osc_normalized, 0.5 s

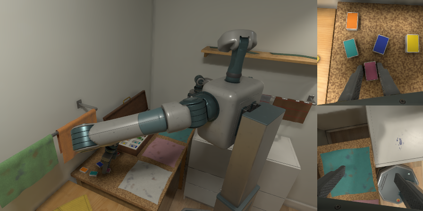R 484 -358 215, 0 0 -100, -99 -14 0, 128. L 526 442 20, 21 16 -97, 62 -79 0, 37. Base. Camera -319 782 910, 66 -60 -44, -65 -75 4

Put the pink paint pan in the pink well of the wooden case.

[0.000, 0.000, 0.000, 0.000, 0.000, 0.000, -1.00, 0.000, -0.006, 0.001, -0.003, 0.005, -0.001, 0.53, 0.000, 0.000, 0.000]
